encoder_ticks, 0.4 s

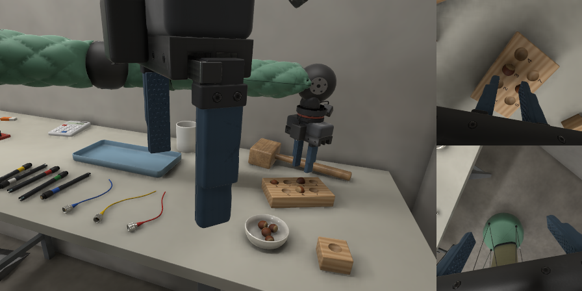R joints 88 54 -69 126 -80 106 -107, 604 -218 293, 0 0 -100, 0 -100 0, 110. L joints 84 15 -85 52 83 -89 40, 1035 77 86, 0 0 -100, 6 -100 0, 31. Torso joints 665. Camera 540 -405 387, 43 83 -36, 90 -44 4
3048,2666,1258,3482,1135,3252,828,110,3009,2218,1078,2636,2997,1039,2500,31,665

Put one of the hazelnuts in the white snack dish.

3048,2666,1258,3481,1135,3252,827,110,2993,2207,1078,2605,2988,1054,2481,31,665
